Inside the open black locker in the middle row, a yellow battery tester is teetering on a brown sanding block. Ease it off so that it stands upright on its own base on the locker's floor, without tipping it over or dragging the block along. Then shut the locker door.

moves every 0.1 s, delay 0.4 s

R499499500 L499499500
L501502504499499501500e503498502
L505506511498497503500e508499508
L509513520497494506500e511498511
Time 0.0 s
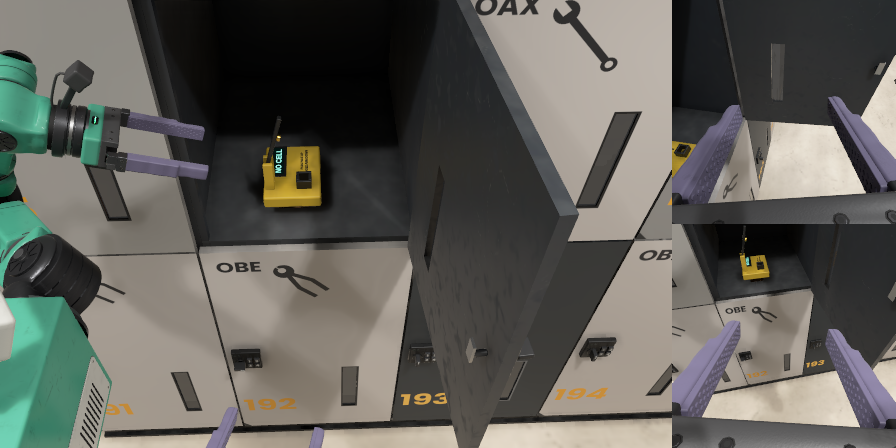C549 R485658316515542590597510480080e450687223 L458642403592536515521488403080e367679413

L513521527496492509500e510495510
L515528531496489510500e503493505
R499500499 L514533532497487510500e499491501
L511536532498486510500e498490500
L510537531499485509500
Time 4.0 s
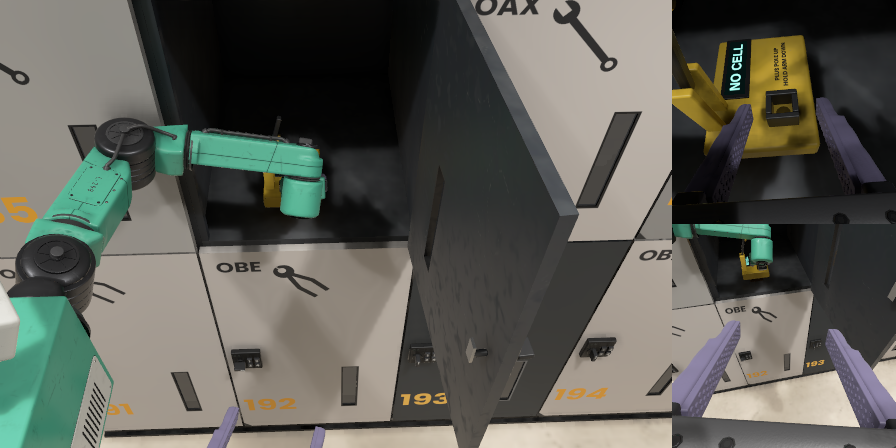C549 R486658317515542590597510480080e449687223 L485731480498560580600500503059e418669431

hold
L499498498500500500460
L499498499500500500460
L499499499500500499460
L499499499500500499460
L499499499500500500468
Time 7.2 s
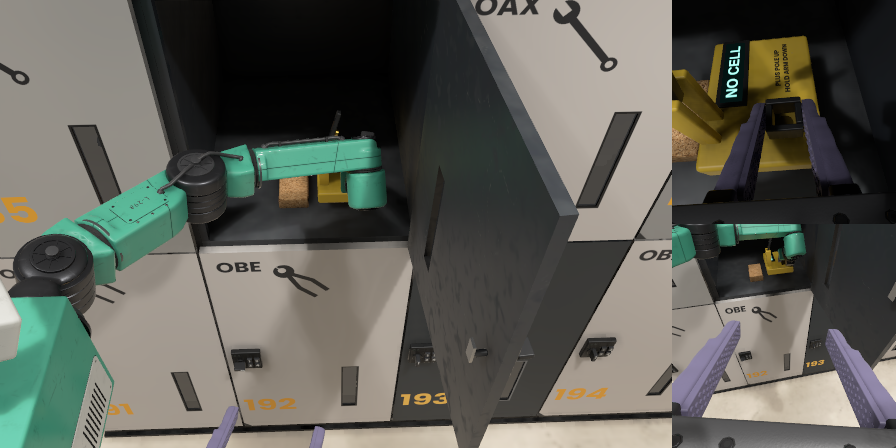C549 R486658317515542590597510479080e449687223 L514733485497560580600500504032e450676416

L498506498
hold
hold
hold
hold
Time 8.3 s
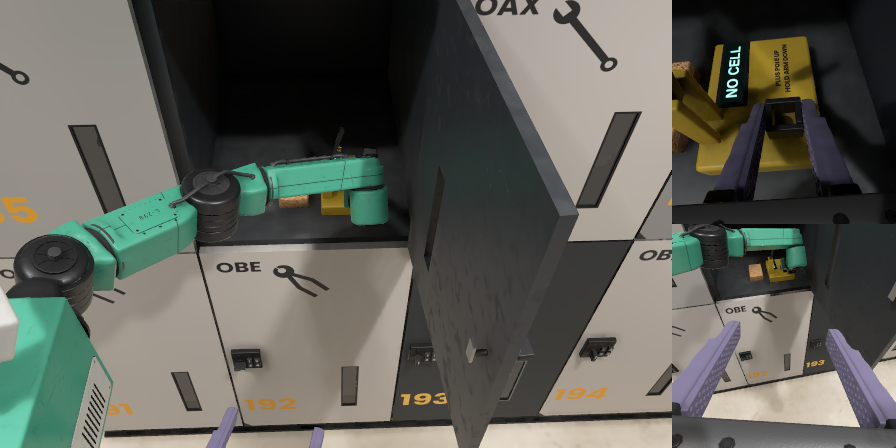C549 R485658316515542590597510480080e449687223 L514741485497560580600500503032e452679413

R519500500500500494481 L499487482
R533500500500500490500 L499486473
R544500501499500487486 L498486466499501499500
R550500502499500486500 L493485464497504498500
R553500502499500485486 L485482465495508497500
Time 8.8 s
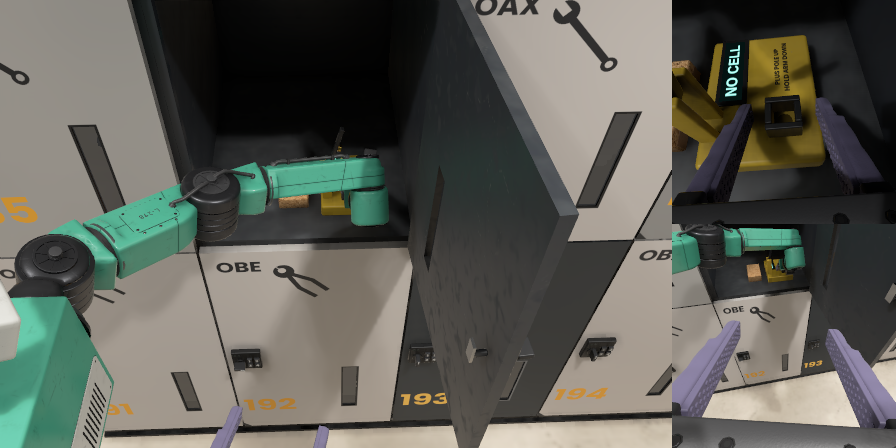C549 R489658317516542590598507480061e451687225 L515740483498560580600500503058e450678415

R553499503499501484500 L479477468493511496500
R552498505499501483486 L476474469491513495500
R552499508498501483500 L475473469491514495500
R553500510498502483488 L476472469491514495500
R553500513498502482500 L476470469491513495500
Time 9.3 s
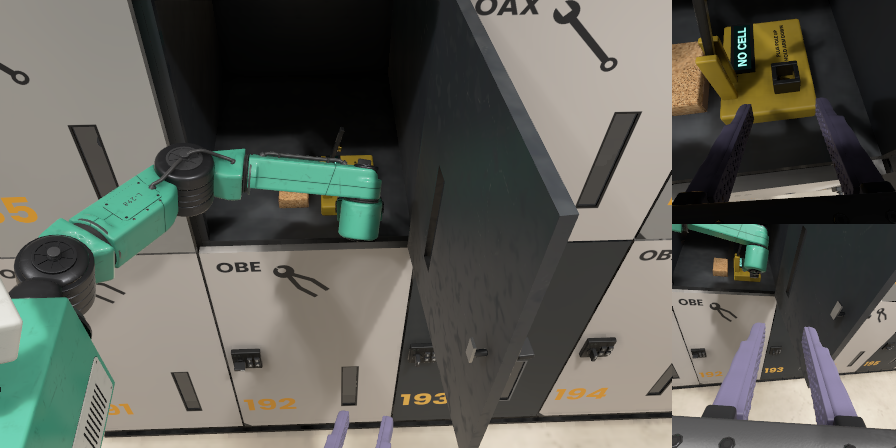C549 R515659318524538589597483481033e460686234 L511732465508564577600496494058e433672427

R552500518497502482495 L476468469491513494500
R548499523497502482500 L475466470492513494500
R543498528496502481500 L474465471492513494500
R537498534496503481500 L473464471492512494500e454500489
R532499539496503482500 L473463472493512495500e460507487
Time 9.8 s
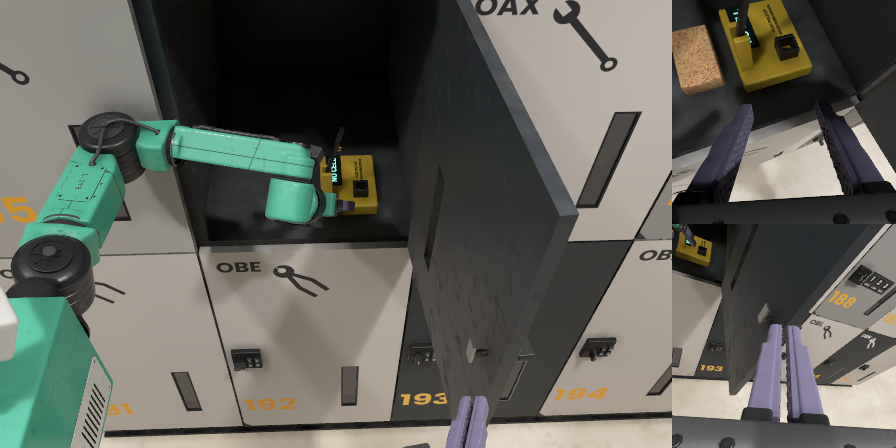C549 R544659324535532588586453482000e470681249 L498716448533573560594482470058e406664431

R526500541496502484500 L474462473494511495500
R519499538497502486500 L475462474495510495500
R512499529498502490500 L474461475496509495500
R506499518499501494500 L474459475496509495500
R502498507500501497500 L474458475497508496500
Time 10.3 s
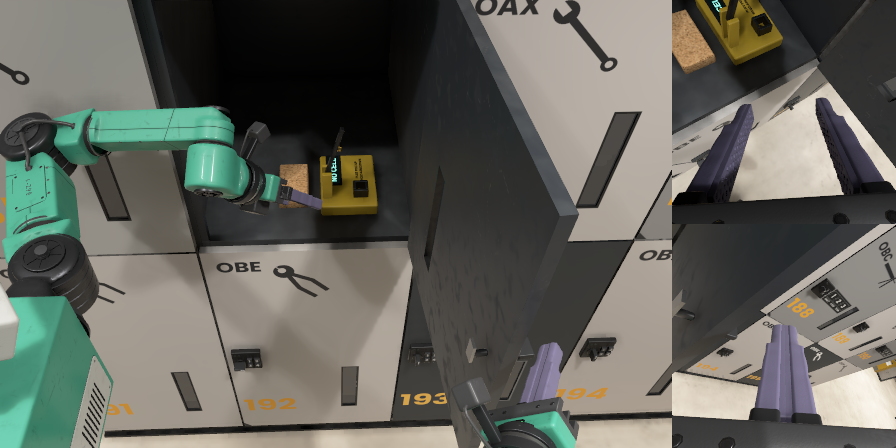C549 R564659341545526585568428486000e475673267 L485699434552574542583468454058e385664427

L474458476498508496500e495510495
R499499498 L475457478498507496500e501507500
L475457479499506496500e506503504
L476457479500505497500
L476457479500505497500
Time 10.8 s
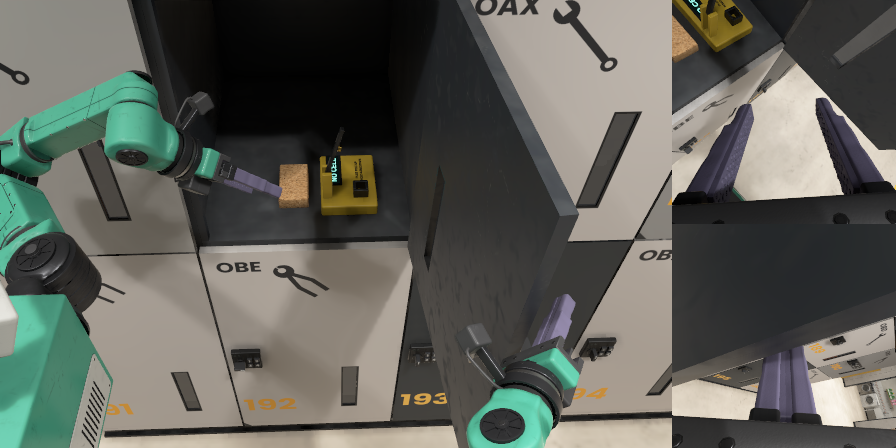C549 R570659355550522584556418488000e474664283 L470676420565571526570457443058e371671418

L476456479500504497500e507480507
Re500500501 L476456478501504497500e495471497
L477456476502504498500e491466491
L478455476502503498500e493464489
L480455476502503497500
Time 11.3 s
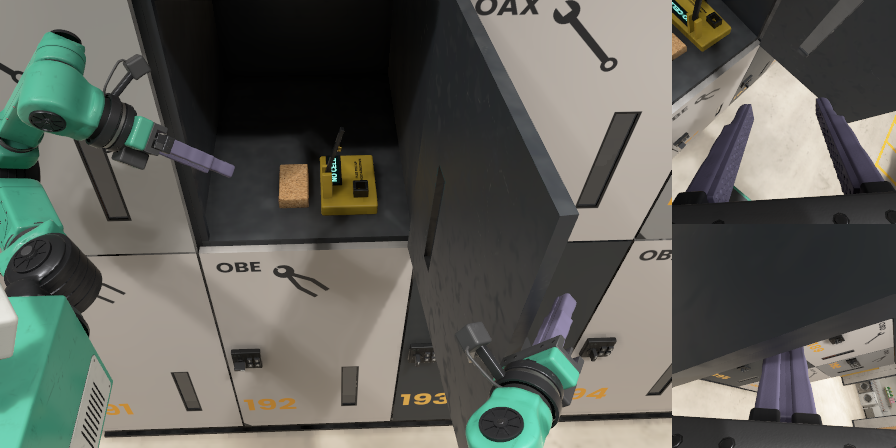C549 R571660355550522584556418488000e474664282 L457653409572567519561452437058e375667421

L481456476502503497500
L483460477502502498500e497469485
R498499499 L486465479502502498500
L490473483502502498500
L493481488
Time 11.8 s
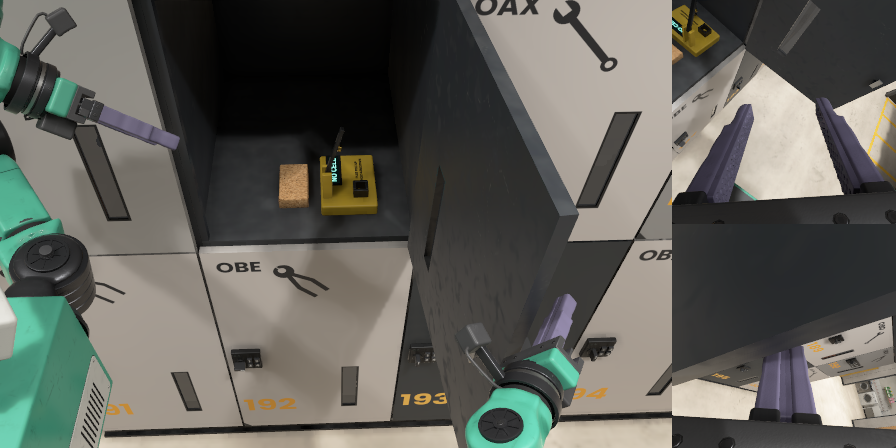C549 R571659355550522584556418488000e474664283 L446630397575564518556453432058e370648414

L495490493
L498496497500501499500
L499499499
hold
hold
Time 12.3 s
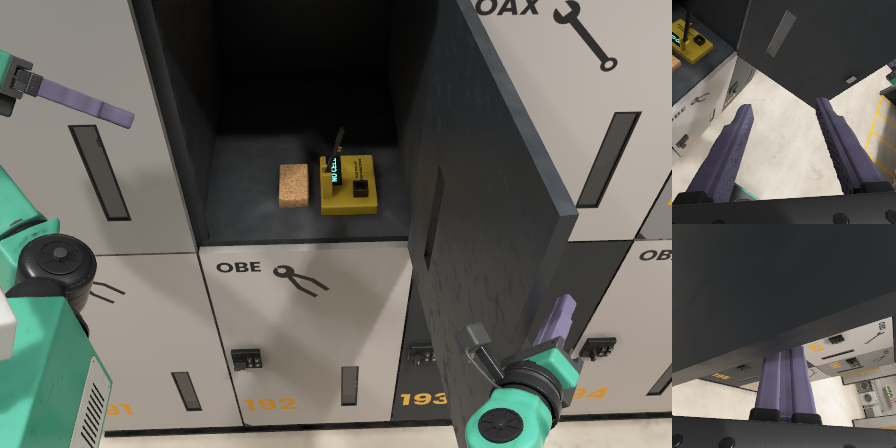C549 R571660355550522584556418488000e474664283 L440616388576562518554454429058e368639408

hold
hold
L497498497
hold
hold
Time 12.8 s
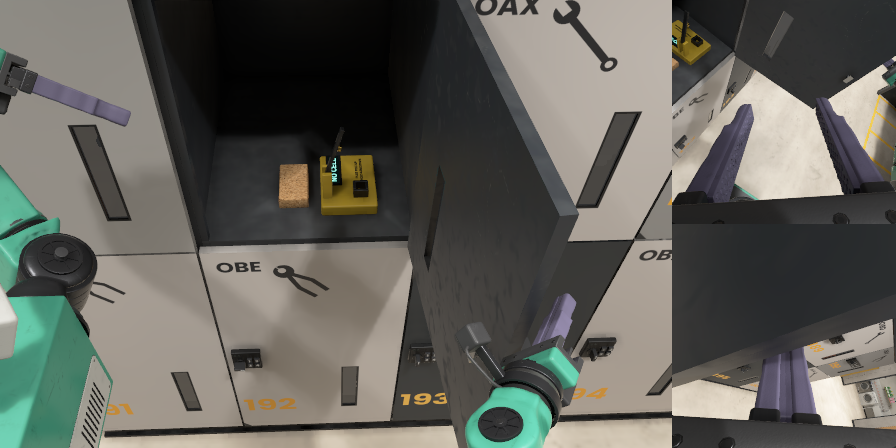C549 R571660355550522584556418488000e474664283 L440615388577562518553454429058e368639408

R497499498
R490498496
R481498493499499500500
R473499492499497500500
R468499492500496500500
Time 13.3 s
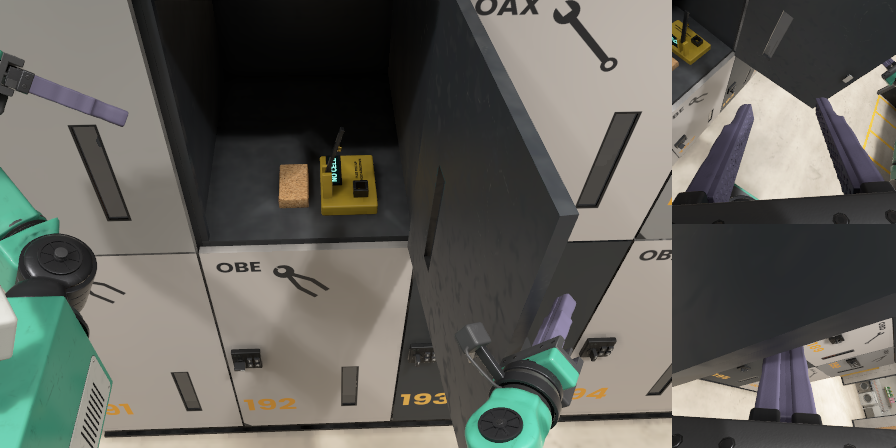C549 R570659355550522584556418488000e474664283 L440615388577561518553454429058e368639408

R464499493500496501500
R460500495500495501500
R456499497500494502500
R453499498499494502500
R450499500499494502500
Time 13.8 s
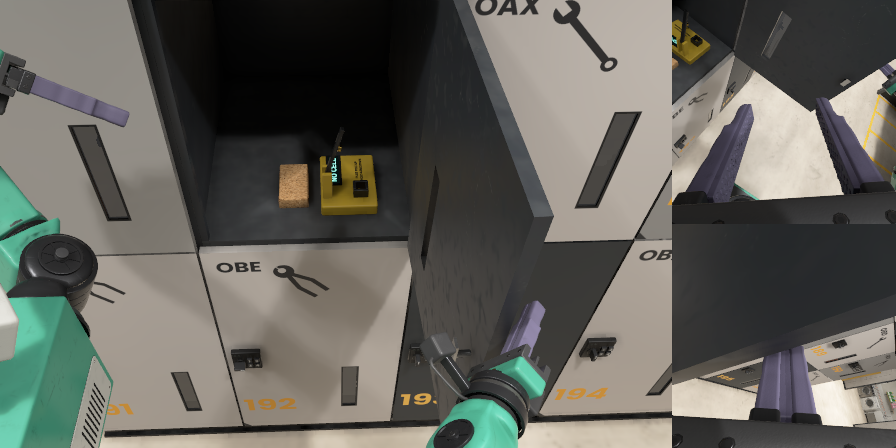C549 R559659352548523585556418490000e474677270 L440615388577562517553454429058e368639408

R448499502500494502500
R448499505500493502500
R448499508499493501500
R449499511499493501500
R450499514499493502500
